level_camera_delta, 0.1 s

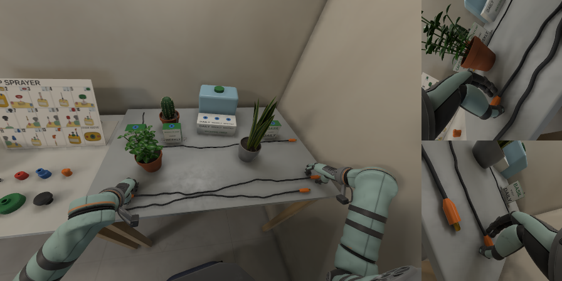R 461 504 293, 19 97 15, -43 -5 90, 28, tips 12 19 104, 20 60 105, 5 59 105. L -247 504 200, -20 98 6, -3 6 -100, 28, tips 12 -19 104, 20 -59 105, 5 -59 105. Base. Head -16 34. Camera 518, 5 72 69, 100 -6 0

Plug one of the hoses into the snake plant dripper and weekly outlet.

R500501500500500500499t500501500i500499500m500499500 L500501500500500500499t501499501i500501500m500501500 B500500500
